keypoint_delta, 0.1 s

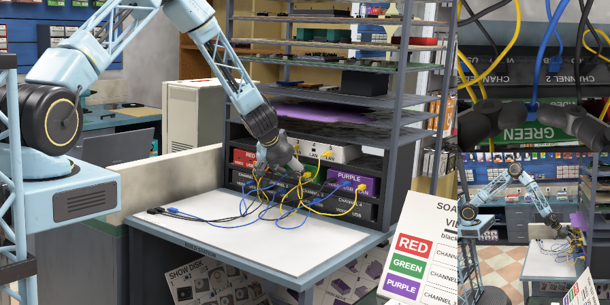R 201 453 1684, 39 72 58, -78 -8 62, 8, tips 0 -19 158, 30 95 176, 0 13 160, -30 95 176. Base. Camera 579, 1 23 97, 100 -3 0

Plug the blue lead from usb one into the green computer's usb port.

R501501501492499505505501495t500510495i500500500m500485492r500500500 B500500500
